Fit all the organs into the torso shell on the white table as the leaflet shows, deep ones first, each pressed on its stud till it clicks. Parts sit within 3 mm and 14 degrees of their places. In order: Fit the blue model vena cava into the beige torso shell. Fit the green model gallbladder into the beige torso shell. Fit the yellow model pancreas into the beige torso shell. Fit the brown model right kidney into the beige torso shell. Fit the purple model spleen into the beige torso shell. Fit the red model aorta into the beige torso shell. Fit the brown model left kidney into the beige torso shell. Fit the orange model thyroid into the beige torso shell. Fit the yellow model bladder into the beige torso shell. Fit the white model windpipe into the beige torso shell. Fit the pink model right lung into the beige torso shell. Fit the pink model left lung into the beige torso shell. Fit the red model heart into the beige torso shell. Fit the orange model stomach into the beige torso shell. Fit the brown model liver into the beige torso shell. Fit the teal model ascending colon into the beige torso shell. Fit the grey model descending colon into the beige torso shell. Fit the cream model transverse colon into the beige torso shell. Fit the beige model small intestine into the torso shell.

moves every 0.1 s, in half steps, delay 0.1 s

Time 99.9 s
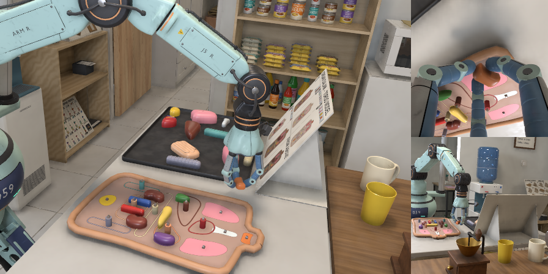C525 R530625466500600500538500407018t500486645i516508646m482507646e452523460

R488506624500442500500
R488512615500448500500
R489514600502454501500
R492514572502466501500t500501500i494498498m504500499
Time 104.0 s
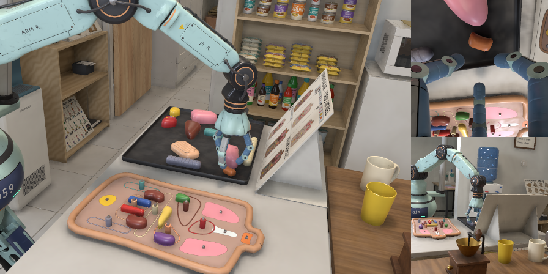C525 R526629490500600500556500417045t500469646i527515646m473515646e452525472

R500540500
R502532501
R500524500
R500516500
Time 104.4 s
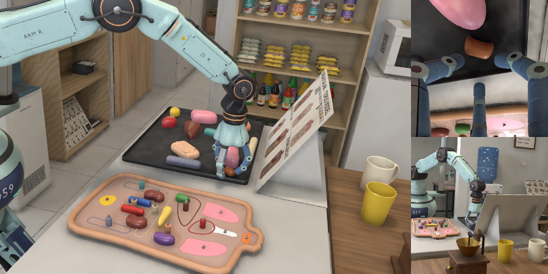C525 R526637490500600500555500417046t500469646i527515646m473515646e454529473

R502508501
R504504502
R506502501
R512500499
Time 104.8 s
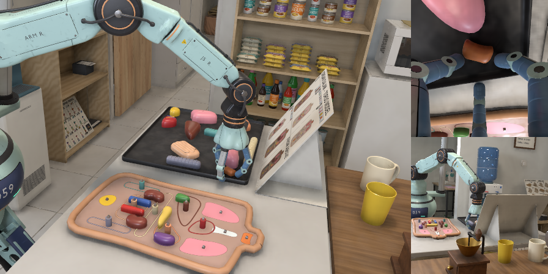C525 R527638490500600500556500417046t500469646i527515646m473515646e455531473

R513500500
R512500499
R509496500
R502490501
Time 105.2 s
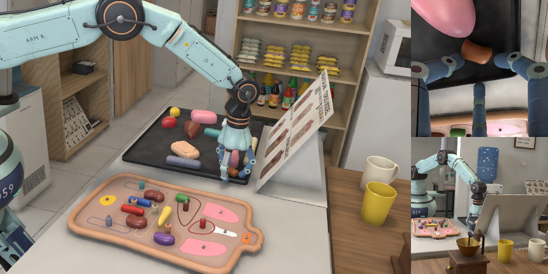C525 R529638490500600500556500417046t500469646i527515646m473515646e455533473

R500480500
R500474500500498500500t500504500i496498500m504498500
R501476507500480500500
R502478514500458500500
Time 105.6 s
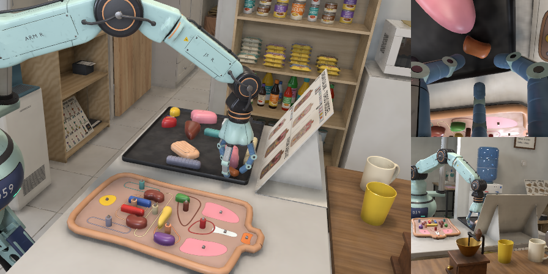C525 R529633490500600500561500421040t500472646i524514646m475514646e454530473

R503480520500442500500t500502500i496498499m503498499
R503478520500434500500t500499500i500501500m499500500
R502480517500440500500t500502500i496498499m504498499
R501482516500450500500t500499501i501500501m499501501
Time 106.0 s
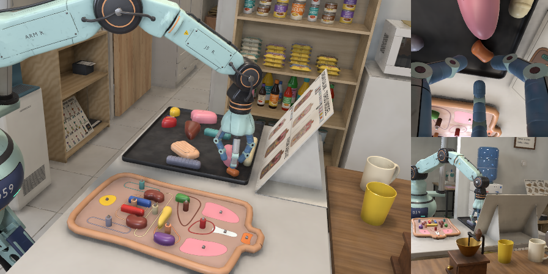C525 R530629494500600500587500451037t500473646i522513646m477513646e454530474

R502490510500470500500t500503499i497498499m503498499
Rt500500501i502501501m499501501
hold
Rt500499501
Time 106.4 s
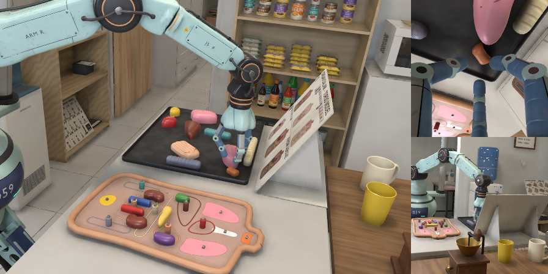C525 R530627496500600500595500468036t500474647i522513647m478513646e453529476

R500504500
R497522501502508501500
R496540500502512501500
R496544498500510500500
R498538499
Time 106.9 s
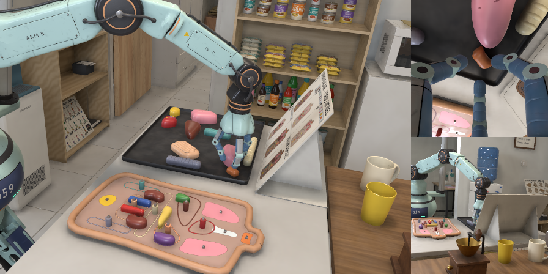C525 R530631496500600500593501463036t500474647i523513647m477513647e454531476

R500530500
R500518500
R500508500
hold
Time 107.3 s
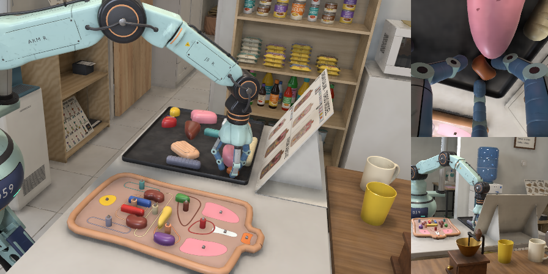C525 R529638496500600500592500461036t500474647i523513647m477513647e455535476

hold
Rt500506500i495497500m504497500
hold
Rt500506500i495497500m504497500
Rt500506500i495497500m505497500
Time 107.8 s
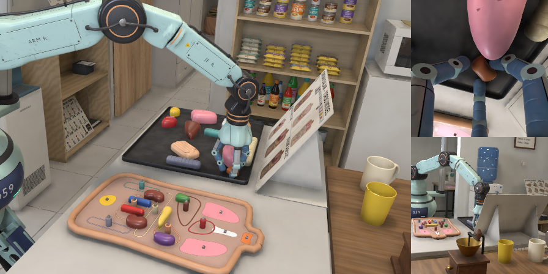C525 R529638496500600500592500461028t500479647i519511647m480511647e455535476

Rt500502499i498499499m502499499
Rt500504498i494497497m506497497
Rt500507496i490494495m509495495
hold
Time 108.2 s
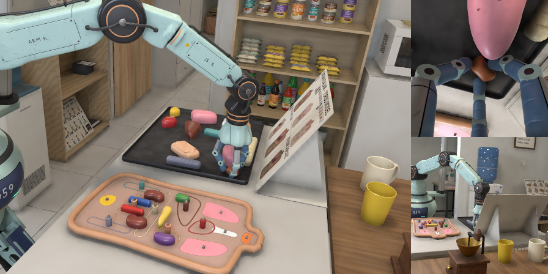C525 R529638496500600500592500461025t500480647i519511647m481510647e455535476

Rm508496497
Rt500504498i492495496m504501499
Rt500503499i494496497m503502500
Ri494495497
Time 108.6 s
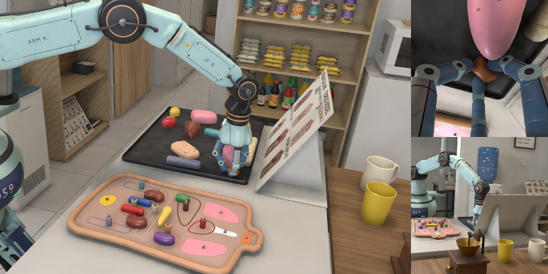C525 R529638496500600500592500461022t500482646i518511647m483508645e455535476

Ri492494496m504502499
hold
hold
hold
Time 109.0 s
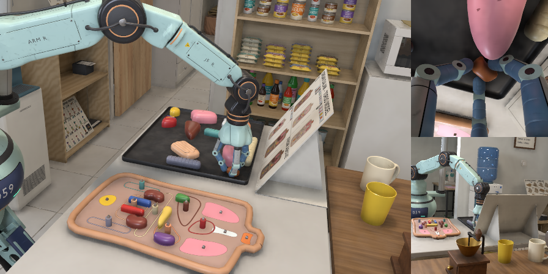C525 R529638496500600500592500461023t500482646i518510647m483510646e455535476

Ri493497497m504498498
hold
hold
R500486500t500502499i494499498m505497498
